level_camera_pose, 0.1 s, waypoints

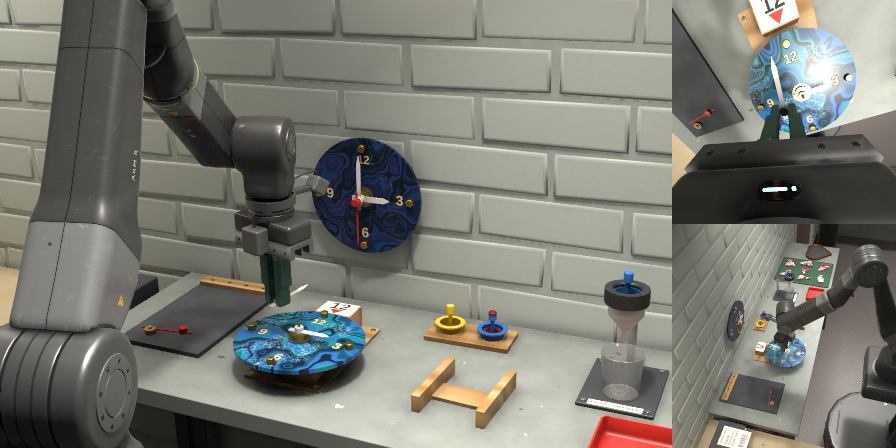R -104 540 1241, 1 100 2, 74 1 -67, 12. Base. Camera 649, -1 33 94, 100 4 0
R474635560501600502574501433012 B500500500

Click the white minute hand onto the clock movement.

R478636556500600500582500442000
